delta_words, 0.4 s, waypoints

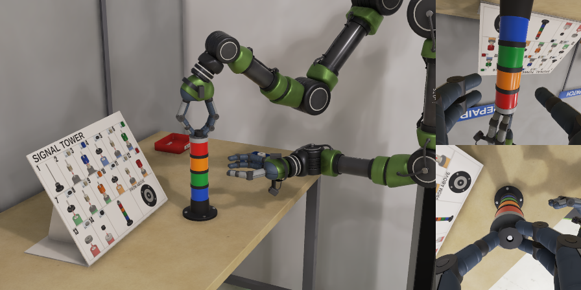R -57 495 1578, 0 100 0, 96 0 29, 17, tips 0 -17 144, 12 17 145, -12 17 145. L 39 602 1575, -100 0 6, -6 0 -100, 65, tips 0 42 145, 12 -41 147, -12 -41 147. Base. Camera 744, 0 32 95, 100 1 0

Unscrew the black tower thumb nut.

R right 1 up 1 away 1 tipaway 0 open 61t500456502i500531504m500531504 L right 0 tipaway 0 open 1t500500499i500500499m500500499 B500500500
